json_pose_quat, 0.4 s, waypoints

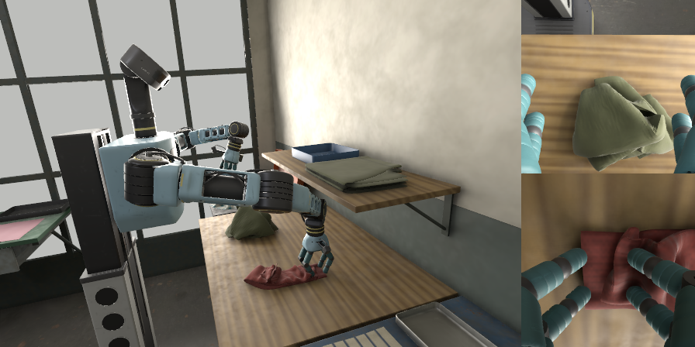R 529 -87 17, 0 0 -100, -100 0 0, 31, tips 19 -24 131, 19 23 131, -19 24 131, -19 -24 131. L 296 310 271, -37 0 -93, 0 100 1, 112, tips 19 66 131, 19 -66 131, -19 -66 131, -19 66 131. Base. Camera 164 -855 589, 24 94 -25, 96 -26 -8
{"right": {"position": [0.529, -0.087, 0.017], "rotation": [0.002, 0.708, -0.706, 0.000], "gripper": 0.031, "thumb": [0.019, -0.024, 0.131], "index": [0.019, 0.023, 0.131], "middle": [-0.019, 0.024, 0.131], "ring": [-0.019, -0.024, 0.131]}, "left": {"position": [0.296, 0.310, 0.271], "rotation": [0.191, 0.001, -0.982, -0.003], "gripper": 0.112, "thumb": [0.019, 0.066, 0.131], "index": [0.019, -0.066, 0.131], "middle": [-0.019, -0.066, 0.131], "ring": [-0.019, 0.066, 0.131]}, "base": [0.000, 0.000, 0.000]}

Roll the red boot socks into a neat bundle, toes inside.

{"right": {"position": [0.528, -0.087, 0.015], "rotation": [-0.001, 0.708, -0.706, 0.002], "gripper": 0.023, "thumb": [0.019, -0.019, 0.131], "index": [0.019, 0.019, 0.131], "middle": [-0.019, 0.019, 0.131], "ring": [-0.019, -0.018, 0.131]}, "left": {"position": [0.297, 0.310, 0.271]}}
